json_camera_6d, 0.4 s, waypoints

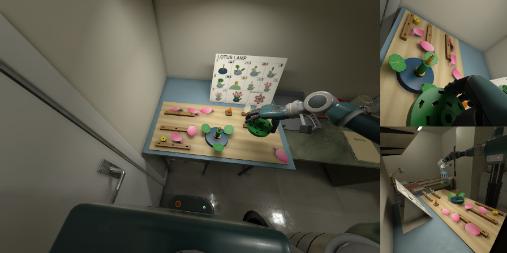R 327 -2 596, 2 52 85, -87 -41 27, 96, tips 15 -14 122, 21 107 124, 4 107 125, -13 103 122, -27 97 106. Base. Head 7 58. Camera 684, 0 -53 -85
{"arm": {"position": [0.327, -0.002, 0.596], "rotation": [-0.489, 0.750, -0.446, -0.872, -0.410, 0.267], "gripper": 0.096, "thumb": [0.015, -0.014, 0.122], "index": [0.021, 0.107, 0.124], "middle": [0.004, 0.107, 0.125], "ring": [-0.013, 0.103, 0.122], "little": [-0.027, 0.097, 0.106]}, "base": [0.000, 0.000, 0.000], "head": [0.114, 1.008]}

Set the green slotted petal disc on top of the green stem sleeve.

{"arm": {"position": [0.235, -0.026, 0.578], "rotation": [-0.244, 0.828, -0.504, -0.970, -0.201, 0.139], "gripper": 0.091, "thumb": [0.015, 0.008, 0.127], "index": [0.020, 0.094, 0.127], "middle": [0.004, 0.100, 0.126], "ring": [-0.012, 0.100, 0.122], "little": [-0.028, 0.100, 0.104]}, "base": [0.000, 0.000, 0.000], "head": [0.114, 1.008]}
